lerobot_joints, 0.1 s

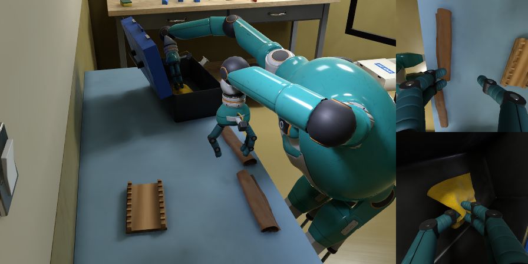R joints 108 105 -99 62 147 -98 -102, 422 -532 62, -10 62 -78, 24 78 58, 0, tips 0 -8 146, 12 6 147, -12 6 147. L joints 149 80 -91 123 -59 89 72, 397 170 170, 0 0 -100, 100 -1 0, 57, tips 0 38 146, 12 -37 147, -12 -36 147. Torso joints 336. Base. Camera 688 1076 788, -18 -84 -51, -98 21 0
{"right_j1.pos": 108.2, "right_j2.pos": 104.9, "right_j3.pos": -99.5, "right_j4.pos": 62.0, "right_j5.pos": 146.6, "right_j6.pos": -98.1, "right_j7.pos": -101.9, "right_grip.pos": 0, "right_thumb_x.pos": 0.0, "right_thumb_y.pos": -7.5, "right_thumb_z.pos": 145.8, "right_index_x.pos": 11.5, "right_index_y.pos": 6.1, "right_index_z.pos": 147.2, "right_middle_x.pos": -11.5, "right_middle_y.pos": 5.7, "right_middle_z.pos": 147.0, "left_j1.pos": 149.4, "left_j2.pos": 79.7, "left_j3.pos": -91.1, "left_j4.pos": 123.4, "left_j5.pos": -59.3, "left_j6.pos": 88.9, "left_j7.pos": 72.2, "left_grip.pos": 45, "left_thumb_x.pos": 0.0, "left_thumb_y.pos": 37.5, "left_thumb_z.pos": 145.6, "left_index_x.pos": 11.5, "left_index_y.pos": -36.5, "left_index_z.pos": 146.8, "left_middle_x.pos": -11.5, "left_middle_y.pos": -36.4, "left_middle_z.pos": 146.5, "t1.pos": 335.9, "forward.pos": 0.0, "left.pos": 0.0, "turn_left.pos": 0.0}

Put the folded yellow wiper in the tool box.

{"right_j1.pos": 105.2, "right_j2.pos": 101.4, "right_j3.pos": -100.3, "right_j4.pos": 53.7, "right_j5.pos": 150.1, "right_j6.pos": -102.0, "right_j7.pos": -107.3, "right_grip.pos": 0, "right_thumb_x.pos": 0.0, "right_thumb_y.pos": 15.6, "right_thumb_z.pos": 132.5, "right_index_x.pos": 11.5, "right_index_y.pos": -12.6, "right_index_z.pos": 137.5, "right_middle_x.pos": -11.5, "right_middle_y.pos": -12.0, "right_middle_z.pos": 137.4, "left_j1.pos": 149.4, "left_j2.pos": 79.7, "left_j3.pos": -91.1, "left_j4.pos": 123.4, "left_j5.pos": -59.3, "left_j6.pos": 88.9, "left_j7.pos": 72.3, "left_grip.pos": 46, "left_thumb_x.pos": 0.0, "left_thumb_y.pos": 37.7, "left_thumb_z.pos": 145.6, "left_index_x.pos": 11.5, "left_index_y.pos": -36.7, "left_index_z.pos": 146.7, "left_middle_x.pos": -11.5, "left_middle_y.pos": -36.4, "left_middle_z.pos": 146.4, "t1.pos": 335.9, "forward.pos": 0.0, "left.pos": 0.0, "turn_left.pos": 0.0}
